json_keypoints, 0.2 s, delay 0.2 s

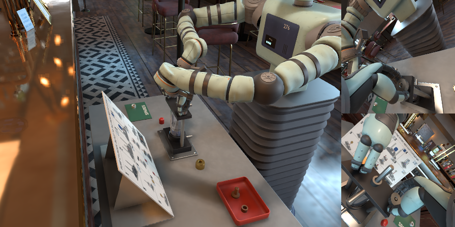R 480 -64 211, -1 0 -100, 100 6 -1, 29, tips 13 18 105, 20 59 105, 5 60 105. L 482 58 211, 0 0 -100, 70 71 0, 29, tips 14 -18 104, 20 -60 105, 5 -59 105. Base. Camera 783 818 750, -26 -78 -56, -95 31 1
{"right": {"points": [481.5, -63.7, 330.9, 455.8, -65.6, 211.2, 504.5, -62.9, 210.7], "thumb": [12.7, 18.0, 104.5], "index": [20.4, 59.4, 105.0], "middle": [5.0, 59.5, 104.9]}, "left": {"points": [481.2, 57.7, 330.8, 498.7, 75.4, 210.9, 464.6, 40.7, 210.7], "thumb": [14.2, -18.0, 104.3], "index": [20.4, -59.9, 105.1], "middle": [5.4, -58.7, 104.9]}, "base": [0.0, 0.0, 0.000]}

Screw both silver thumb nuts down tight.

{"right": {"points": [480.8, -64.4, 331.5, 461.7, -87.8, 211.8, 497.6, -42.0, 211.2], "thumb": [12.7, 13.6, 104.6], "index": [20.4, 64.2, 105.0], "middle": [5.0, 64.1, 104.9]}, "left": {"points": [481.0, 59.3, 332.1, 478.9, 88.5, 212.1, 482.9, 30.0, 212.1], "thumb": [13.7, -13.2, 104.3], "index": [20.3, -64.0, 105.1], "middle": [5.4, -63.8, 104.9]}, "base": [0.0, 0.2, 0.000]}
